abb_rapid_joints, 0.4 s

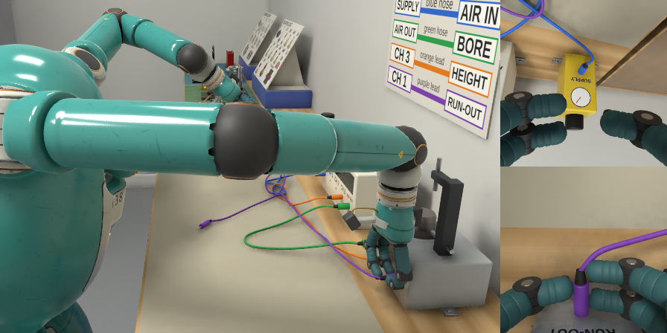R joints 98 50 -90 63 102 -76 -61, 608 -232 39, 1 2 -100, -5 100 2, 9, tips 0 -16 130, 12 10 132, -12 11 131. L joints 65 105 -52 138 50 -68 -6, 467 384 173, 70 23 -68, -28 96 4, 23, tips 0 20 129, 12 -20 131, -12 -19 130. Torso joints 463. Base. Camera 271 -952 512, 13 93 -34, 99 -13 2
T_ROB_R: MoveAbsJ [98.5,49.9,-89.7,62.7,102.5,-76.5,-61.2], vmax, fine, tool0;
T_ROB_R: g_MoveTo 9.1;
T_ROB_R: Set_thumb [0.0,-15.9,129.8];
T_ROB_R: Set_index [11.5,9.8,131.6];
T_ROB_R: Set_middle [-11.5,10.7,131.1];
T_ROB_L: MoveAbsJ [65.5,104.8,-52.3,138.3,50.5,-68.3,-6.4], vmax, fine, tool0;
T_ROB_L: g_MoveTo 23.0;
T_ROB_L: Set_thumb [0.0,20.5,129.4];
T_ROB_L: Set_index [11.5,-19.9,130.8];
T_ROB_L: Set_middle [-11.5,-19.4,130.4];
Set_torso [462.6];
Set_base [0.0,0.0,0.0];

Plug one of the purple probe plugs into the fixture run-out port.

T_ROB_R: MoveAbsJ [98.4,49.9,-89.7,62.6,102.5,-76.5,-61.4], vmax, fine, tool0;
T_ROB_R: g_MoveTo 1.1;
T_ROB_R: Set_thumb [0.0,-8.8,125.7];
T_ROB_R: Set_index [11.5,3.0,127.4];
T_ROB_R: Set_middle [-11.5,6.3,127.8];
T_ROB_L: MoveAbsJ [65.5,104.7,-52.3,138.3,50.5,-68.4,-6.4], vmax, fine, tool0;
T_ROB_L: Set_thumb [0.0,21.1,129.3];
T_ROB_L: Set_index [11.5,-20.0,130.8];
T_ROB_L: Set_middle [-11.5,-19.3,130.5];
Set_base [0.1,0.0,0.0];
